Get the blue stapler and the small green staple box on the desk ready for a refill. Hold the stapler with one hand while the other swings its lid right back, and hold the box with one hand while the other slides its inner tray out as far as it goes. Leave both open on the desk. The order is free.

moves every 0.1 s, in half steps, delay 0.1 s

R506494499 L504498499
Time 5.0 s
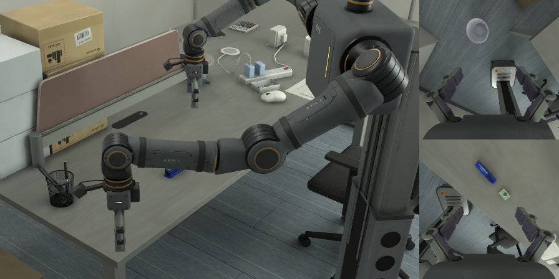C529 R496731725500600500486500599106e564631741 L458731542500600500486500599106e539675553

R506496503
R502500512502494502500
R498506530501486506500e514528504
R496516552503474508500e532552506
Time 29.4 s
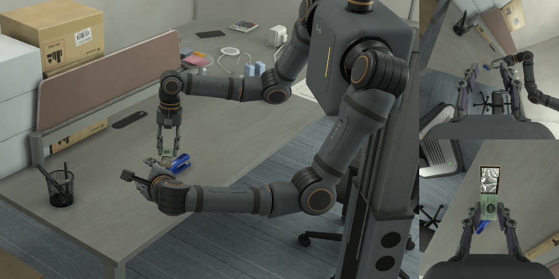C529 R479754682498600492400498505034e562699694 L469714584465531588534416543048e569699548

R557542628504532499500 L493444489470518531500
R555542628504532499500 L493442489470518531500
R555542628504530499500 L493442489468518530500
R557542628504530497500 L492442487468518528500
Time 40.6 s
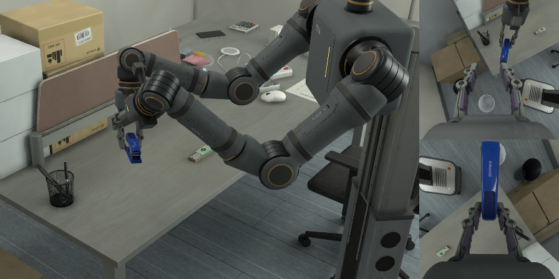C529 R454714622502596470404494472033e532684656 L459676579462568562589509545048e547684552

R465426393494472501500 L476530551
R470434404494476501500 L478528548500500498500
R479448427494482501500 L483522536
R486462450496488501500 L489514525
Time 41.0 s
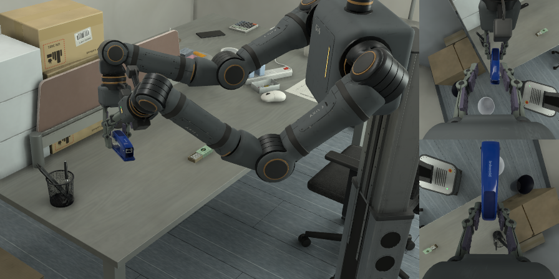C529 R448703605507595469410493458033e522668646 L455681587462568563589508545048e546684559

R493478473 L496506514
R499488490
hold
hold
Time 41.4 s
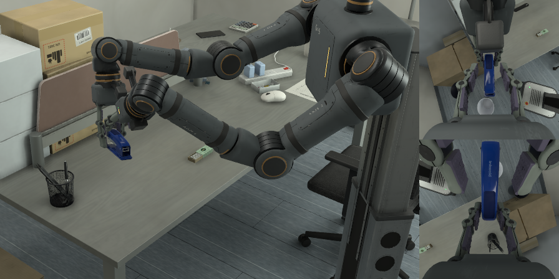C529 R446700600508594468411492455033e519659644 L454682589462568563589508545048e546684562

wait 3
R506496503 L504498502
R507496505
R507498505
hold
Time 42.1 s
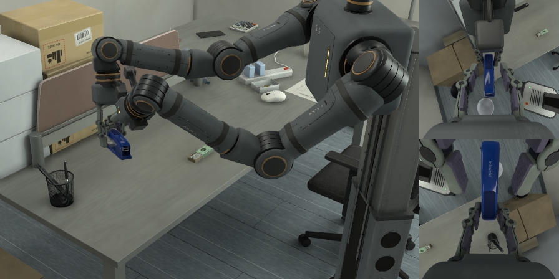C529 R446700600507594468411492455033e519659644 L454682589462568563589508545048e546684562

R506498503
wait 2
L500506504500500502494
L497518510
L492536515
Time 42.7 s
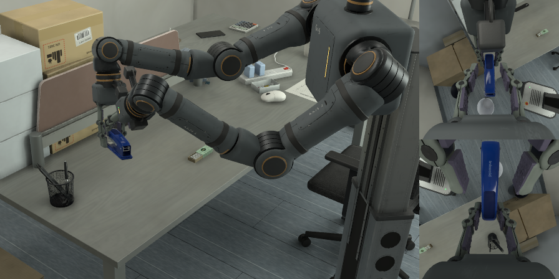C529 R446700601507594468411492455033e519660644 L454682589462568563589508545048e546684562

L489546521
L489548521
L492542517498500502500
L497528512
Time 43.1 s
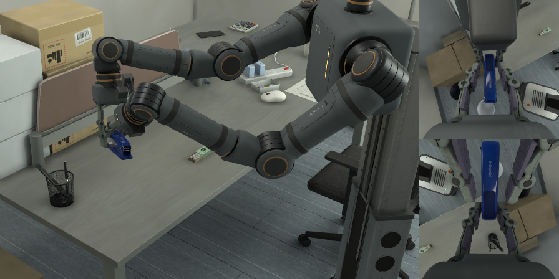C529 R446700601507594468411492455033e519660644 L452689592462568563589508545042e547685564

L499516508
L501506504500500500500
hold
hold
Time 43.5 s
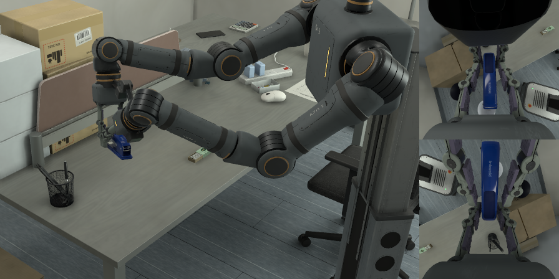C529 R446700601507594468411492455033e519660644 L451693593462568562589509545042e548686566

L502498500500500500460
L502498500500500500460
L502498500500500500460
hold
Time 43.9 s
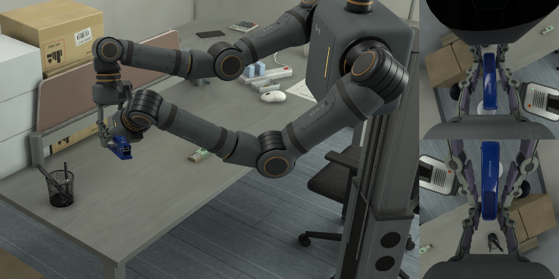C529 R446700601507594468411492455033e519660644 L451693593462568562589509545037e548686566

L504496500500500500468
hold
hold
hold
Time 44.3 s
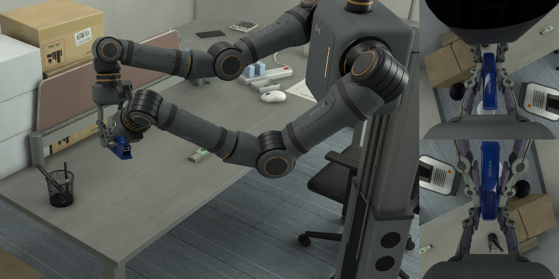C529 R446700601507594468411492455033e519660644 L451693593462568562589508545026e548686566

L502494502
L504488502
L504484502
L504478502
L504472502
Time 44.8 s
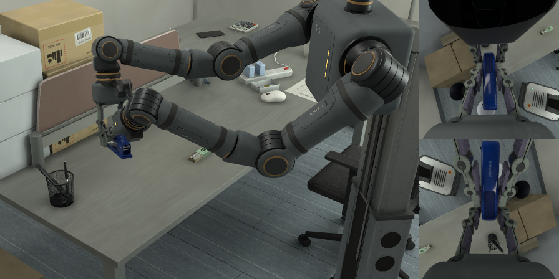C529 R446699601508594467411491455033e519660644 L451693593462569562589508545025e547686566

L506464501
L508456497
L511452493
L514446488
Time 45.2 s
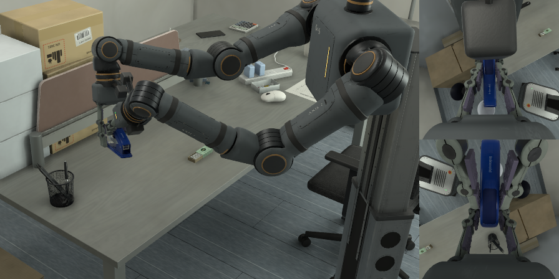C529 R446700601508594467411492455033e519660644 L451687593462568562589508545026e546684566

L518444482
L521444474
L525448465
L527452457
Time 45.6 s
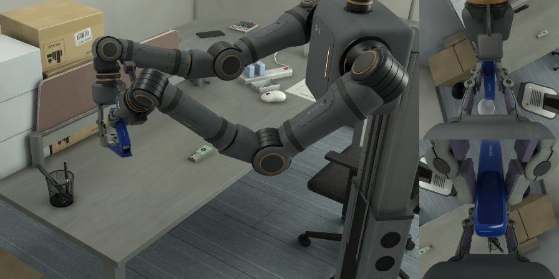C529 R446700601508594467411492455033e519660644 L454679591462568563589508545026e545683564

L530458451
L533466448
L535474444
L535482442
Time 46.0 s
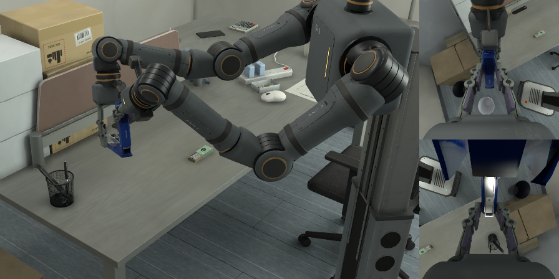C529 R447700600508594467411492455033e519660644 L458673583462568563589508545026e545683558

L533492442500500500500
L531500441502500502500
L529512445507502505500
L526518449515502510500
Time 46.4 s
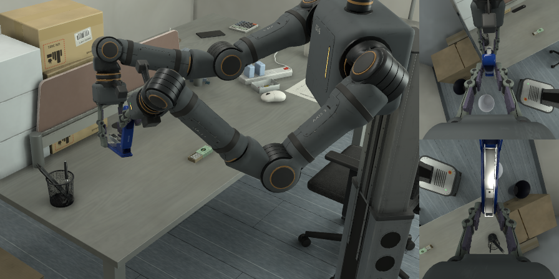C529 R447700600508594467411492455033e519660644 L462672574461567564589509545026e547684549

L524524455525502513500
L521528458534502518500
L519530464540504519500
L516532468542504521500
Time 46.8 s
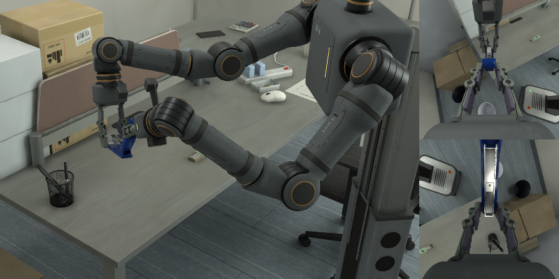C529 R447700600508594468411492455033e519660644 L466676567458553573589509545026e557688537

L513534473544504522500
L513534477544504522500
L511534479544502522500
L508534481544502522500
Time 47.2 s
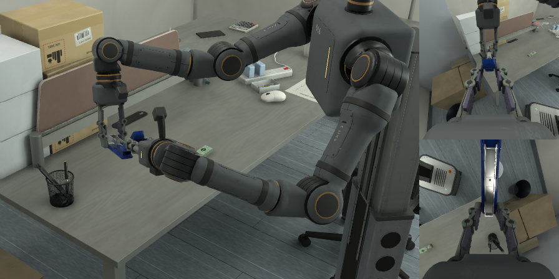C529 R447700600508595468411492455033e519660644 L467681563455528585589509545025e568691529

L506536485544502522500
L506536487544504522500
L503536490544502522500
L503534494544502522500
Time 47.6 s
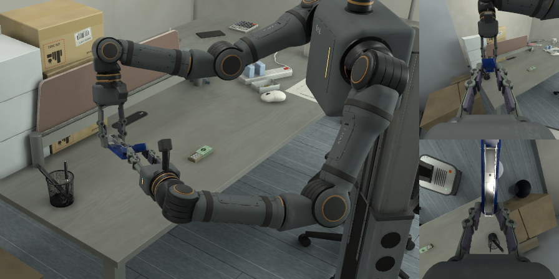C529 R447700600508595468411492455033e519660644 L468687560455500589589509545025e573694529

L502534496544502522500
L500532498544502522500
L500530502540502519500
L500526504534502516500
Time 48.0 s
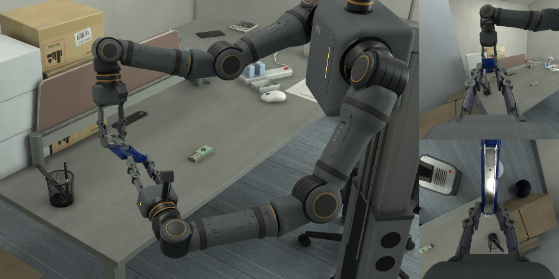C529 R447700600508595469411492455033e519659644 L468693559459472587589510545026e569694534

L500516504523502509500
hold
L504498502506500501500
hold
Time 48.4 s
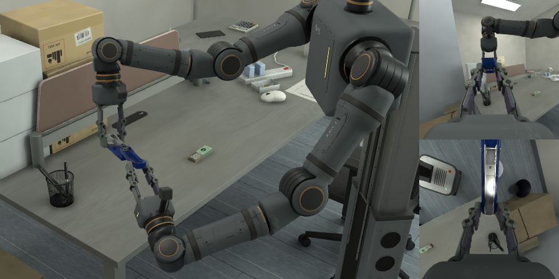C529 R446700601508595468411492455033e519660644 L467696560462460583589509545025e562692538

L504496502
hold
hold
L502498502502500500525
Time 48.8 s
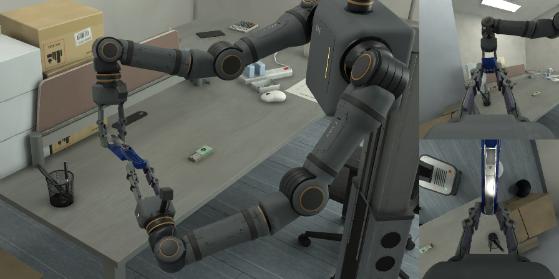C529 R447700600508595468411492455033e519660644 L468696560462459583589509545025e562692538

hold
L504498502
hold
hold
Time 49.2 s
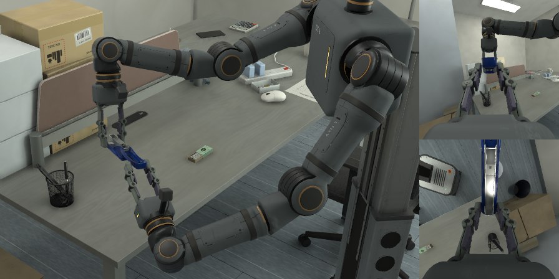C529 R446700600507594468411492455033e519660644 L467696560462459583589509545038e562692538

hold
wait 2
L506496499500500500506
L509496493
L515496480
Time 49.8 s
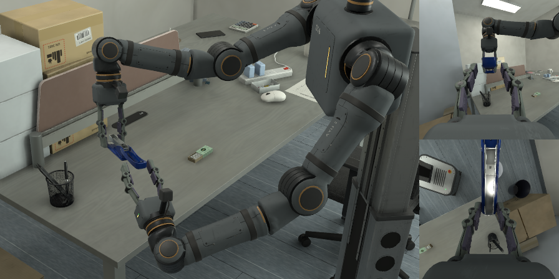C529 R446700600507594468411492455033e519660644 L467696560462458583589509545051e562692538

L523496464
R505500507 L530496451
R508506515500504500500 L533496446
R516516534500508500500 L530496449
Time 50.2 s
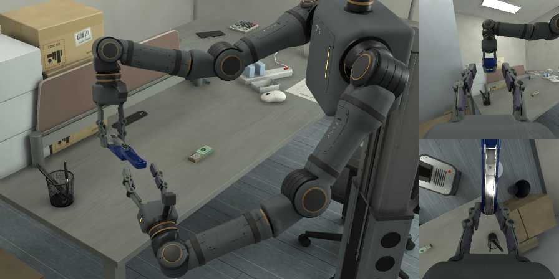C529 R446700601507594468411492455033e519660644 L470696555462459583589509545057e564692535

R525530560502514500500 L525496461
R532546583502518498500 L517496476
R538558603504524499500
R542566614504526499500
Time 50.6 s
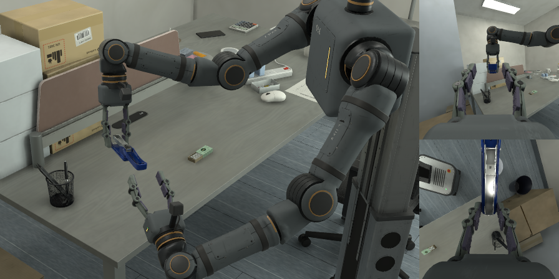C529 R449704608505595468409491460033e523670647 L474696547462459583589509545057e566691531

R544570618506528499500
R546572621506528499500
R546572619506528497500
R546570621504528497500
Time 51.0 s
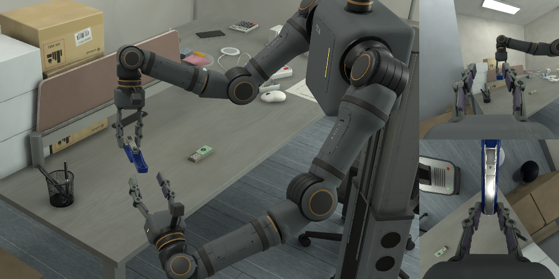C529 R455715626500596471404492474033e532684656 L474696547462459583589509545057e566691531

R544570620504528497500
R544570620504530497500
R544570618506530497500
R544570618506528499500
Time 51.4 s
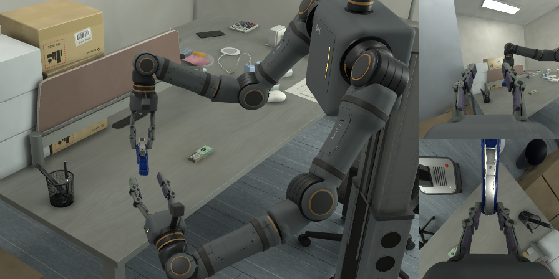C529 R462727644497596473401494490033e542694670 L474696546462459583589509545057e566691531

R544570618506528499500
R544570618504528497500
R544570618504528497500
R544570620504528497500
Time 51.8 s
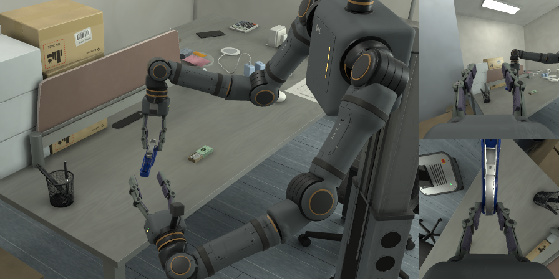C529 R469739663494597477400496506033e552698685 L474696547462459583589509545057e565691531

R544570618504528497500
R546570619504528497500
R544570618504530499500
R546570619506530497500
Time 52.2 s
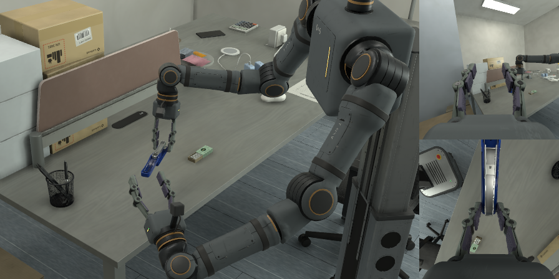C529 R475750682493598480402498521033e561696699 L474696547462459583589509545057e565691531

R544568618506530497500
R544568618504528497500
R544568618504528497500
R544570616504528497500
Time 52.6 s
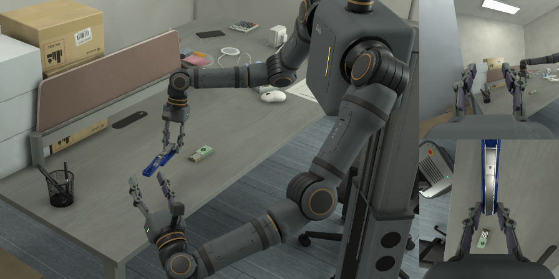C529 R482762701492598484407499537033e567693709 L474696547462459583589509545057e565691531

R544570616504528497500
R541572606504526499500
R535576591504522499500
R526578568504518499500
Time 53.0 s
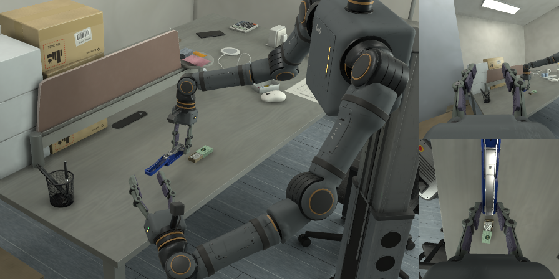C529 R488774720492599487414500551033e568690714 L474696547462459583589509545057e565691531

R517580542 L504498499
R510572519502506500500
R505558505
R504538499
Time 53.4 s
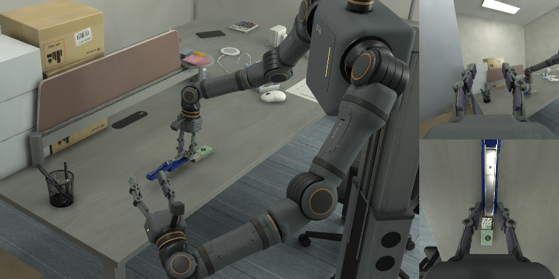C529 R492787729492599489419500558033e563691710 L474696547462459583589509545057e565691531

R502522496
hold
hold
hold
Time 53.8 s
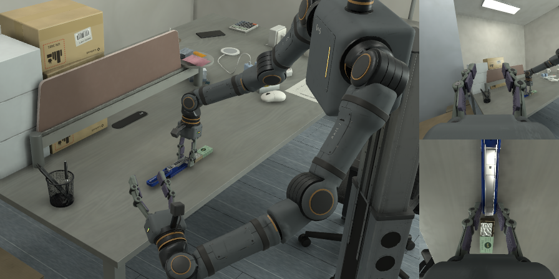C529 R492793729492599489419500558033e558691707 L474696547462459583589509545057e566691531

hold
R502500496500500500523
hold
hold
hold
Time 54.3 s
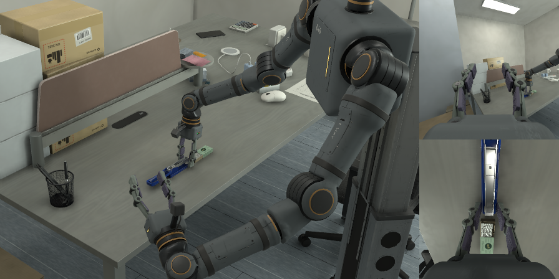C529 R492793729492599489419500558033e558691707 L474696547462459583589509545057e565691531

hold
hold
R502496500500500500524
R502490500
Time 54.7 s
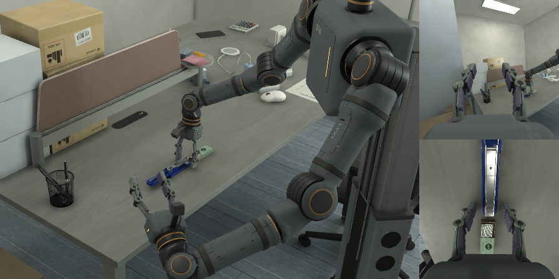C529 R492793729492599489419500558056e558691707 L474696547462459583589509545057e565691531

R502482500
R502466500
R504452500
R502434500
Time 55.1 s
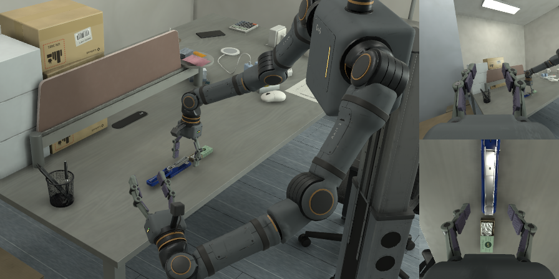C529 R492791729492599489419500558080e560691708 L474696547462459583589509545057e565691531

R502420500
R502412498
R502410498
R502424496
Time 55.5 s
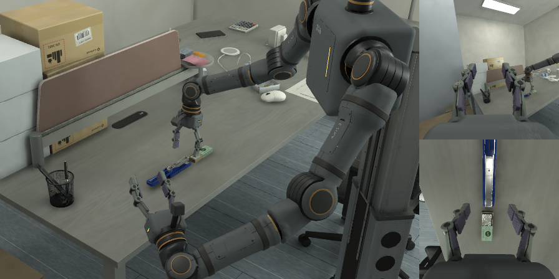C529 R492780729491599489419499559080e568689715 L474696547462459583589509545057e565691531

R502444496
R502466498
hold
hold
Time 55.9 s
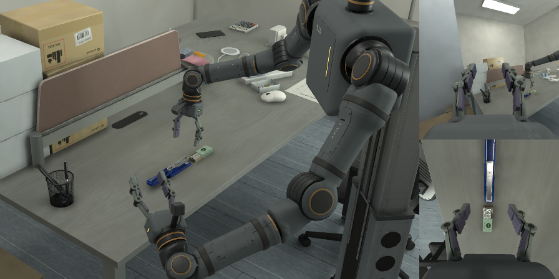C529 R492770729492599489419500558080e572684721 L474696547462459583589509545057e565691531

hold
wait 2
R502498498
R500496496
hold
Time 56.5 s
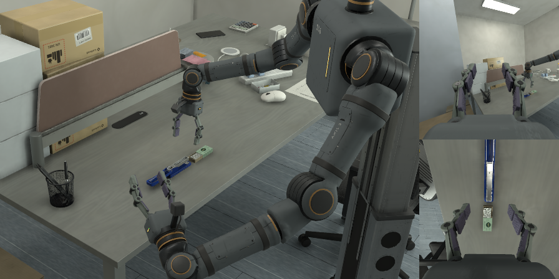C529 R492769729492599488419500558080e572684721 L474696547462459583589509545057e565691531

hold
hold
R502498498
hold
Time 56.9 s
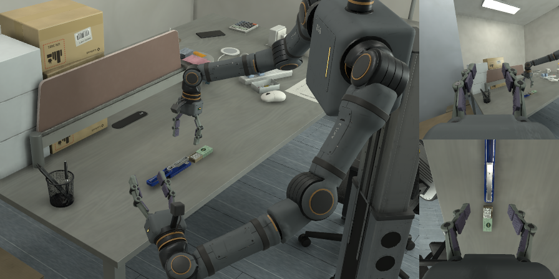C529 R492769729492599489419500558080e572684721 L474696547462459583589509545057e565691531

hold
hold
hold
hold
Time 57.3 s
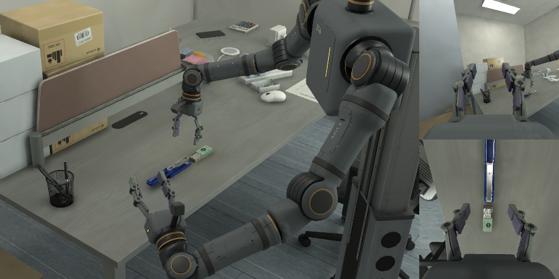C529 R492769729492599488419500558080e572684721 L474696547462459583589509545057e565691531

hold
hold
hold
hold
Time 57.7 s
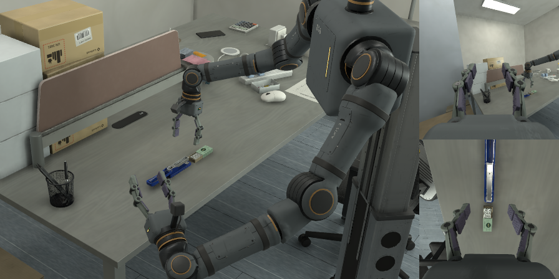C529 R491769729492599488419500558080e572684721 L474696547462459583589509545057e565691531

done
